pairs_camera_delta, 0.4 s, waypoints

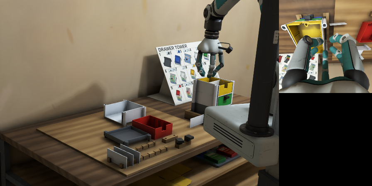R 289 -86 1861, -7 96 28, -98 -12 17, 28, tips 0 -24 147, 30 -10 147, 13 16 147, -13 16 147, -31 -10 147. Base. Camera 1447, 5 -96 -28

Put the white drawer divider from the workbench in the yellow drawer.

position x=-32 y=+21 z=-54 rotation rx=-1.7 ry=+25.7 rz=+6.3 grip=-21 thumb thumb_x=+0 thumb_y=+13 thumb_z=-5 index index_x=-16 index_y=+5 index_z=-6 middle middle_x=-8 middle_y=-10 middle_z=-6 ring ring_x=+9 ring_y=-10 ring_z=-6 little little_x=+16 little_y=+5 little_z=-6 | base forward=+0 left=+0 turn_left=+0.0
